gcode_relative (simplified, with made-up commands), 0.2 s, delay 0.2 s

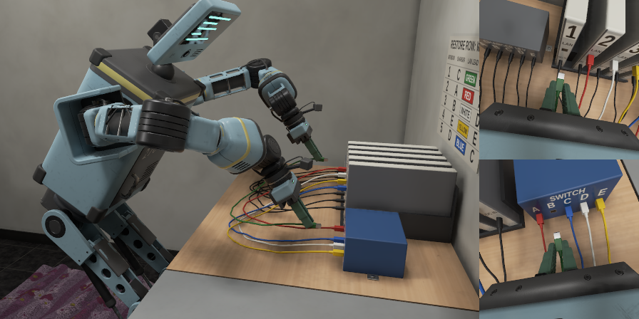R 609 -207 60, 58 1 -82, 1 -100 0, 13. L 602 148 136, 58 1 -81, 0 -100 -1, 13. Base. Camera 684 -1249 509, -23 94 -27, 97 24 1

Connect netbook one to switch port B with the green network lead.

T1 G91 G1 X9.2 Y0.4 Z-3.4 A0.0 B0.0 C0.0 S0.0
T2 G91 G1 X9.4 Y0.8 Z-2.4 A0.0 B0.0 C0.0 S0.0
